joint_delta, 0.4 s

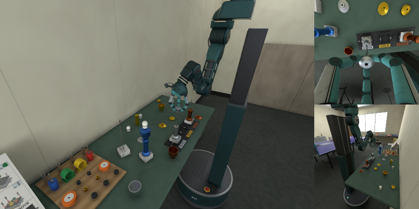R joints -80 15 126 -18 -103 -162, 178 366 265, 0 0 -100, -62 -78 0, 31, tips 0 -24 151, 20 12 151, -21 12 151. Torso joints 804. Base. Camera -99 1095 697, 44 -76 -47, -86 -50 1

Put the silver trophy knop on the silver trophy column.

R503471478506554509485t500513495i485489492m516487490
